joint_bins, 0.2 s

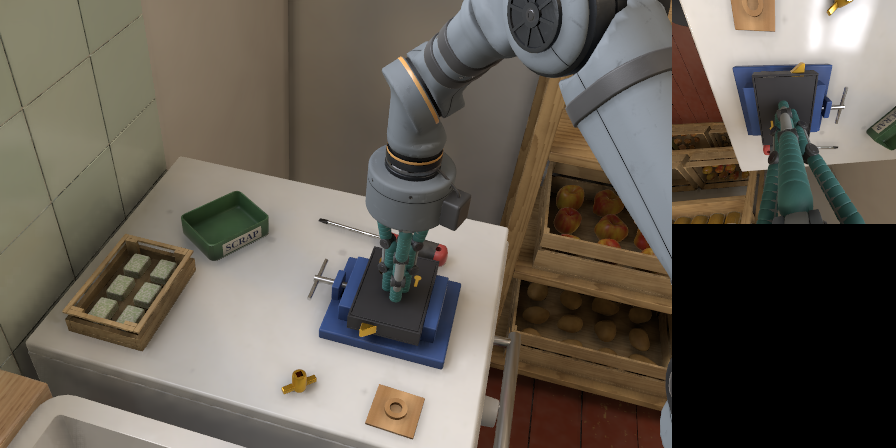R joints 38 8 51 90 -12 46 170, 469 -400 69, -1 0 -100, 75 66 0, 8. Torso joints 840. Camera 395 221 714, 19 -73 -66, -96 -28 4

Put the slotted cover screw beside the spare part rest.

129 125 128 129 128 128 114 12 128
